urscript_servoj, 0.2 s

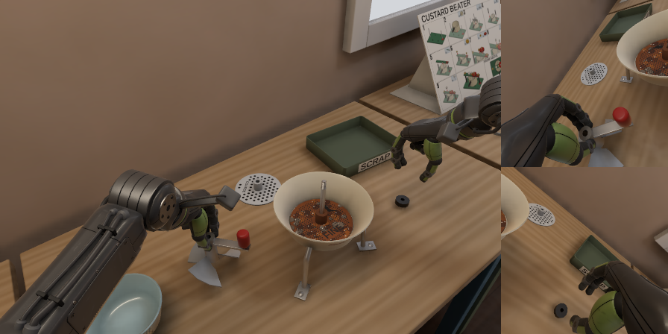R joints 113 83 -111 116 -109 60 -141, 463 -379 109, 1 0 -100, 100 -1 1, 40, tips 15 19 124, 23 74 125, 6 75 125, -10 40 66, -21 39 60. L joints 88 32 -84 87 82 -59 21, 564 51 102, -8 -7 -99, -79 61 3, 15, tips 16 -34 124, 24 -63 125, 7 -65 125, -10 -42 56, -22 -41 51. Torso joints 282. Base. Camera 161 183 590, 67 -39 -62, -55 -83 -7
servoj([1.9769, 1.4426, -1.9286, 2.0168, -1.8994, 1.0511, -2.4611]) # right
rq_move(148) # right
set_thumb([0.015, 0.019, 0.124]) # right
set_index([0.023, 0.074, 0.125]) # right
set_middle([0.006, 0.075, 0.125]) # right
set_ring([-0.010, 0.040, 0.066]) # right
set_little([-0.021, 0.039, 0.060]) # right
servoj([1.5420, 0.5506, -1.4710, 1.5115, 1.4297, -1.0332, 0.3682]) # left
rq_move(215) # left
set_thumb([0.016, -0.034, 0.124]) # left
set_index([0.024, -0.063, 0.125]) # left
set_middle([0.007, -0.065, 0.125]) # left
set_ring([-0.010, -0.042, 0.056]) # left
set_little([-0.022, -0.041, 0.051]) # left
set_torso([0.282])
set_base([0.000, 0.000, 0.0000])

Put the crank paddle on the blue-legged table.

servoj([1.9761, 1.4418, -1.9292, 2.0166, -1.9002, 1.0508, -2.4600]) # right
set_thumb([0.015, 0.018, 0.124]) # right
set_index([0.023, 0.075, 0.125]) # right
set_middle([0.006, 0.074, 0.125]) # right
servoj([1.5356, 0.5538, -1.4697, 1.5128, 1.4287, -1.0263, 0.3622]) # left
rq_move(254) # left
set_thumb([0.016, -0.050, 0.119]) # left
set_index([0.023, -0.056, 0.123]) # left
set_middle([0.006, -0.056, 0.122]) # left
set_little([-0.021, -0.041, 0.051]) # left
set_base([0.000, 0.000, -0.0003])
